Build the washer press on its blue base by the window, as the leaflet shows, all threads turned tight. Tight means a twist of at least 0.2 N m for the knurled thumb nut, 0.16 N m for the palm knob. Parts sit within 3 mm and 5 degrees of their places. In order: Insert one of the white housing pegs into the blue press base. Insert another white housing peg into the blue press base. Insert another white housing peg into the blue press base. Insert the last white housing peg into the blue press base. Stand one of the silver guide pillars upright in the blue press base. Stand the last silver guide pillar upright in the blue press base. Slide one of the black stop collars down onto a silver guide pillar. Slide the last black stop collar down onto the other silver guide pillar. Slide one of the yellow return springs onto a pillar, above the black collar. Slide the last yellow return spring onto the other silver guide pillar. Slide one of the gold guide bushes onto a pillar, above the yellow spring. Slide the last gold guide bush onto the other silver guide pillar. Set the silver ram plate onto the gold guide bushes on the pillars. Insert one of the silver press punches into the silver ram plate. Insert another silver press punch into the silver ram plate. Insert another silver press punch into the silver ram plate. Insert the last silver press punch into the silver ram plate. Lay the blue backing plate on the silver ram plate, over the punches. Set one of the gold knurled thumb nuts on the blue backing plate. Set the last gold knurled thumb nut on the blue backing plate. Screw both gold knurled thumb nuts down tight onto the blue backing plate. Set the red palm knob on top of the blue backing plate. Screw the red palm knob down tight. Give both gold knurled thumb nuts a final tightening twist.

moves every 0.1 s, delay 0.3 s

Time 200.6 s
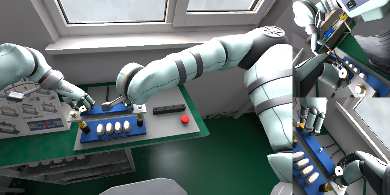C548 R485586318499600497459502591029t515517605i521560606m506559605e565530315 L445586311499600496400498492030t513483605i520441606m505441605e377551261 E491541

R501498500500446501500 L501498499501447500500m500501500
R500499500500446501500 L501498500501446500500
R500499500501446501500 L501498500501446500500
R501498499501446502500 L501497500501445500500
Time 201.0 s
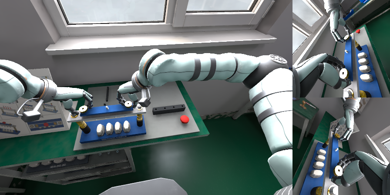C548 R485586318502600498405502531032t513517605i520561606m506561605e580545314 L444586312500600498438498422033t513484605i520438606m505438605e371543250 E491541

R501498499500446502500 L501497500501446501500
R501498499500450501500 L501497499500450502500
R500498498500469501500 L501497499500469502500
R500498497501489500500 L501497499501489501500
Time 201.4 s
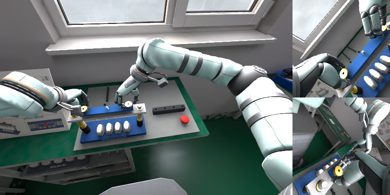C548 R485586318501600500413500452032t513517605i520561606m506561605e575553315 L444586312502600499516499401033t513484605i520438606m505439605e376539259 E491541

L500498498
hold
hold
hold
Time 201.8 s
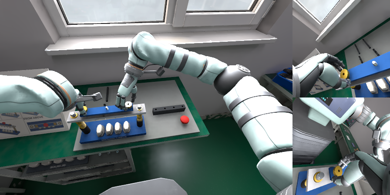C548 R485586318500600500437500422032t513517605i520561606m506561605e565554316 L444585312501600501552500414033t513484605i520438606m505439605e385532270 E491541

R501499500
R501499500 L501499499499500500500
L501499499
hold
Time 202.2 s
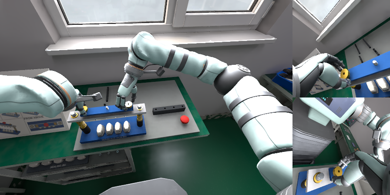C548 R485586318500600500437500422032t513517605i520561606m506561605e565554316 L444586312500600500551500414033t513484605i520438606m505439605e385532270 E491541

hold
R501499499500501500500t499505500i500494500m500495500 L501499499500501500500t500494500i500506500m500505500
R501499499500503500500 L501499499500502500500
R501498499500504500500t500505500i500494500m500495500 L501498499501504500500t500494500i499506500m500505500
R500498499500506500500t500501500i500498500m500499500 L501498499501507500500t500497499i499502499m500501499
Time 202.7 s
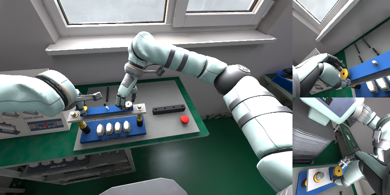C548 R485586318500600500437500422031t513517605i520561606m506561605e565554317 L444586312501600500551499414032t513483605i520439606m505439605e385532270 E491541

R500499499500512500500t501504499i500497499m499498499 L500498499500512501500t500494498i499503499m500502499
R501499499500519500500t501509497i499495498m499496498 L500499499500518501500t501489497i499505498m500505498
R502499500500531500500t501509498 L501499498500532500500t500487496i499507498m500506498
R501499499500543500500i499495499m500495499 L501499498499545499500t500488497
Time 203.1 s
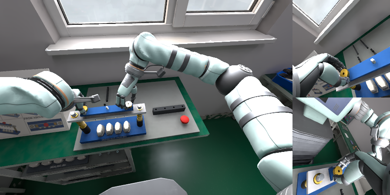C548 R485586318500600500430500428023t513521605i520556606m506557606e567554316 L444586312500600500543500410022t513478605i520444605m505443605e384533269 E491541

R501499499500548500500m500494499 L500499498500551499500
R501499499501549501500t501509498i499494499m500494498 L500499499501552500500
R502499499501550501500t501510497i499493498m500493497e509482498 L501499499501552500500t499489497
R502499500500550500500t501511497 L501499500500552499500
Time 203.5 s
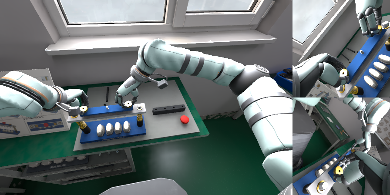C548 R485586318501600500404501474019t513524604i520555605m505557605e576553315 L444586312500600498491498400019t514476604i520445605m505444605e376540259 E491541

R502499501500550500500 L500499501500552499500
R502499500500550500500 L500499500500551499500
R502499499500550500500t500510497 L501499499500551500500
R502499499501550500500 L502499499500552500500
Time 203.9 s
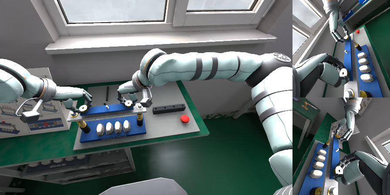C548 R485585318501600500412501547019t513525604i520555605m506557605e580544314 L444585312499600499422499437019t514476604i520445605m505444605e371543250 E491541

R502499500501550499500 L502499499499553500500
R502499500501546499500 L502499499500549500500
R503498500501529499500 L502499499500530500500
R503498499501510500500
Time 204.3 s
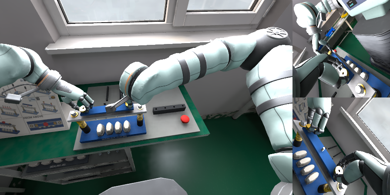C548 R485585318499600499469501595019t513524604i520555605m506556605e567530315 L444585311500600500401500511019t513476604i520445605m505444605e376550259 E491541

L502499499500501501500
L502499499
hold
hold
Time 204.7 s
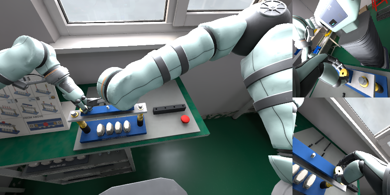C548 R485585318500600500503500600019t513524604i520554605m506556604e554519312 L445585311500600500411500546019t513476604i520445605m505444605e382551268 E491541

R501499500500498500500t500509498i499496499m500496499 L500499499500498500500t499492498i500505499m500505499
R502499499500496500500t500503500i500499500m500499500 L501499499500496500500t500497500i500502500m500502500
R502499499500493500500t500499500i500501500m500501500 L502499499500494500500t500501500i500499500m500499500
R502499500500488500500t500499500i500501500m500501500 L502499499500489500500t500501500i500499500
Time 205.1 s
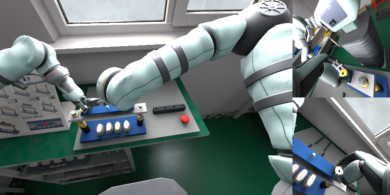C548 R485585318500600500503500600019t513524604i520554605m506556604e554519312 L445585311500600500411500545019t513476604i520445605m505444605e382551268 E491541

R502499499499472500500t499498500i500502500m500502500e530531508 L501499499500472501500t500501500i500498500m500498500
R502499499499456500500t499498500i500502500m500503500 L501498500500455501500t501502500i500497500m500497500
R502499499500449501500t499497500i500503500m500503500 L502498499500448500500t501503500i499496500m500496500
R502499499500447501500 L501498499500446499500m500498500
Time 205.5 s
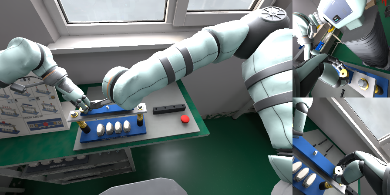C548 R485585318501600500487500599023t514522604i520556605m506557605e557522313 L445586311500600500405500530023t512478604i520444605m506442605e380551266 E491541

R501498500501447501500i499502500 L501498499501446499500i500499500
R501497501501447501500 L501498499501447500500t500502500i500499500
R501498501500447501500i500501500 L500498499500447500500
R500498501500448502500t500499500 L500499499500446500500i500499500
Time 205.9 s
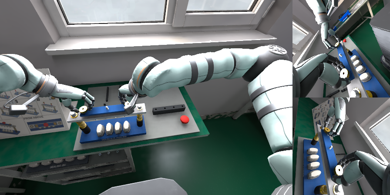C548 R485586318502600499422502563029t513519604i520560606m506560605e575539315 L444586312499600499412499453029t513481604i519440605m506439605e372546253 E491541

R500498501499449502500 L501498500500445499500
R501498500500448501500m500501500 L501497501501445500500
R501499498500448501500i500501500 L501498500501446501500m500499500
R500499498500451500500 L501498499501450501500
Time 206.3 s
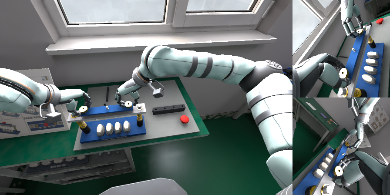C548 R485586319501600500401501488030t513518604i520561606m506561605e580549314 L444586311500600498474498403031t513482604i519439605m506439605e372540252 E491541

R500498498500470500500 L501497499500469501500
R500498498500490500500 L501497499500489501500
hold
Rt500499500
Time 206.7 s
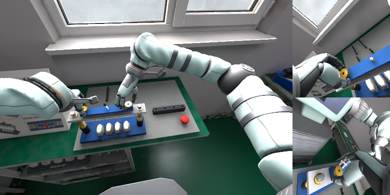C548 R485586318500600500434500425031t513518604i520562606m506562605e568553316 L444586311501600500547500412032t513482604i519439605m506438605e383533268 E491541

hold
hold
R501498499500501500500t500505500i500494500m500495500 L501499499500501500500t500495500i501504500m500504500
R501498499500502500500 L501499499500502500500
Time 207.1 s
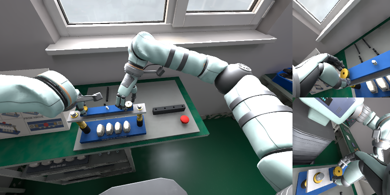C548 R485586318500600500437500422032t513517604i520562606m506562605e565553317 L444586312500600500551500414032t513482604i519439605m506438605e385531271 E491541

R501499499500504500500i500494500m500495500 L500499499500504500500t500495500i500505500m500505500
R501499498500507500500t500504500i500496500m500496500 L500498499500507500500t500496500i500505500m500505500
R501499499501512500500t500502500m499499500 L501498499500511500500t500499500i499500500m500499500
R501499499501518500500t500507499i499496499m499497499 L501499499500518500500t500495498i500501499m500501499
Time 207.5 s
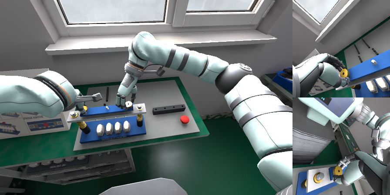C548 R485586318500600499435500424023t513521604i520557606m506558605e566553316 L444586312500600500549500413025t513479604i520442605m506441605e385532270 E491541

R501499499500531500500t501512497i499494498m499495498 L501499498500532500500t500489497i499504499m500503499
R501499499500543500500m500494498 L501499498500545500500t500488496i499506498m500506498
R501499499500548500500t502513496i499493498m500492497 L500499498500551500500t500490497
R502499499500550501500e519485495 L500499498500552500500t499490497i499506498m499507498
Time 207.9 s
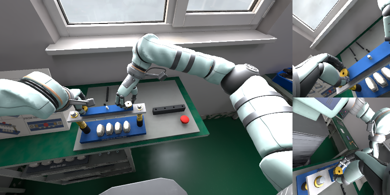C548 R485586318500600500419500442020t512523605i520554606m505557605e570553316 L444586312500600499527499404021t514476604i520444605m506443605e381535266 E491541

R502499499500550501500i499492498 L501498499500552499500
R502499499500549500500m500491497 L501498500500552499500
R502498500500549500500 L500498500501551499500
R502498499501550500500 L500498499500551499500
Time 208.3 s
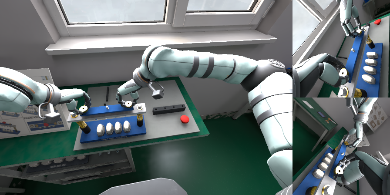C548 R485586318500600500401500511018t513525604i520554605m505557605e581548314 L445586311499600499452498412019t514475604i520444605m505443605e372541252 E491541

R502499499501550499500 L501499499500552500500
R502499499500550499500 L502499499500553500500
R502498499500550500500t500511497 L502498499499552500500
R502498499501547499500 L502498499499548500500
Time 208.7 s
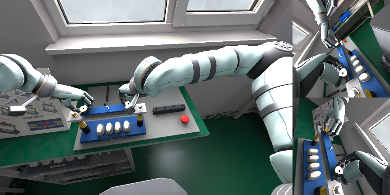C548 R485586318500600499435500576018t513525604i521554606m506557605e576537314 L444586311499600500404499471019t514475604i519444605m505443605e372546252 E491541

R502498499502529499500 L502498499500530500500
R502498499501510499500t500511497i498494498m499493498 L502498498500511500500
Rt501510497m499494498
R502498499500500500500i499495498 Lt498490497i500505499m501506498
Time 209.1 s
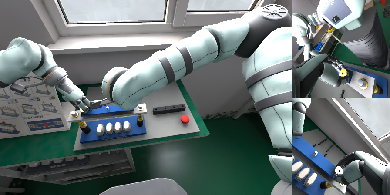C548 R485585317500600500499500600018t513524604i521553605m506556605e557521313 L445586311500600500409500542019t514475604i519445604m505443605e380551266 E491541

Ri499495499
hold
Rt501512497
hold
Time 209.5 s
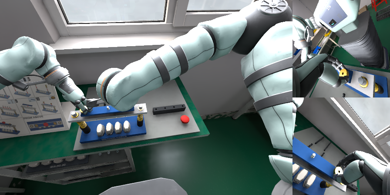C548 R485585317500600500504500600019t513523604i520553605m505555605e553518312 L445586311500600500411500546019t513475604i520445605m505443605e381551268 E491541

Rt500511497 L501498498
Rt500510497m500495498
hold
Rt500509498
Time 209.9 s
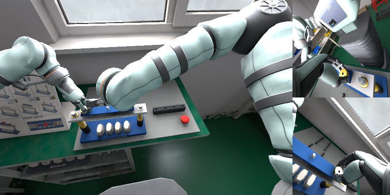C548 R485585317500600500503500600019t513523604i520553606m505555605e553518312 L445586311500600500411500546019t512475604i520445605m506443605e381551268 E491541

R502499499500499500500t500505499i500498499m500498499 L501498499500499501500t500495499i500502500m500503499
R502499499500497500500t500501500i500501500m499500500 L501498499500497501500t501500500i500501500m500501500
R502498499500495500500t500499500m500501500 L502498499500495500500t500501500i500499500m500499500
R502498499500493500500t500499500i500501500m500502500 L502498499500493500500t500501500i500498500m500498500
R502499499500481500500t499498500i500502500m500502500 L501498499500481500500t500502500i500497500m500498500
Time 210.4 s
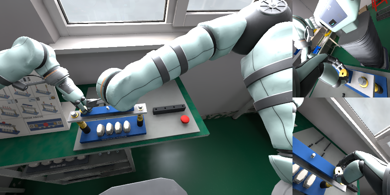C548 R485585318500600500503500600019t513523604i520553606m505555605e553518312 L444586311500600500411500545019t512475604i520445605m506443605e381551267 E491541

R502499499499463500500t499497500i500503500m500503500e539538509 L501498499500462500500t500502500i500497500m500497500
R502499499499452501500t499495500i499507500m500504500 L502498499500450500500t500502500
R502499499500449501500t500497500i499507499 L502498500501447500500
R502499499501448501500t500498500i500504499 L501498499501446500500
